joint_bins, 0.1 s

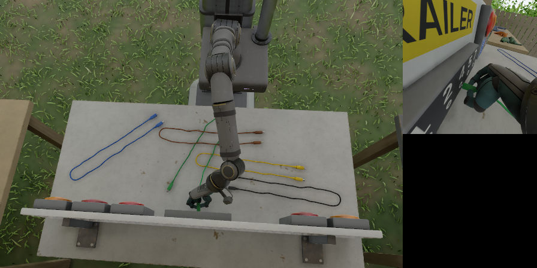R joints 6 54 18 66 107 -55 -34, 689 -61 60, 56 0 -83, -1 -100 0, 0, tips 9 31 88, 15 48 91, 6 38 52. Torso joints 495. Base. Camera 787 -7 1120, -33 -6 -94, -7 100 -4

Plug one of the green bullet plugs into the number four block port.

128 128 128 128 128 128 128 0 128 128 127 128 128 128 128 128 128 128 128 128 128
